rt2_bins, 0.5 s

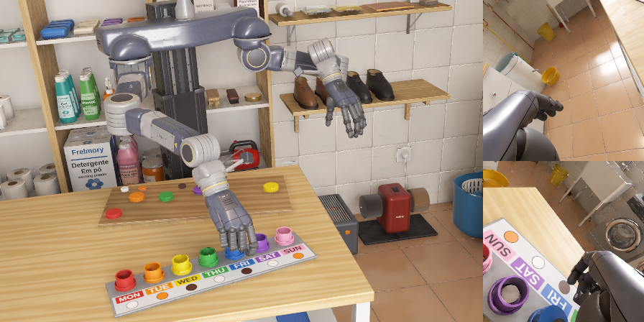R 756 -218 34, 1 0 -100, 100 7 1, 29, tips 15 17 106, 16 78 107, 6 44 74, -10 41 65, -21 39 59. L 459 280 114, 0 0 -100, -100 1 0, 96, tips 15 12 123, 21 -106 124, 4 -106 125, -13 -107 122, -28 -104 102. Base. Camera 1666 -648 691, -82 41 -40, 47 88 -7

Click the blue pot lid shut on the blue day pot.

0 131 128 153 128 128 128 175 129 128 129 128 128 128 128 128 128 128 128 128 128 128 128 130 128 127 128 128 128 0 128 128 128 128 128 128 128 128 128 128 128 128 128 128 128 128 128 128
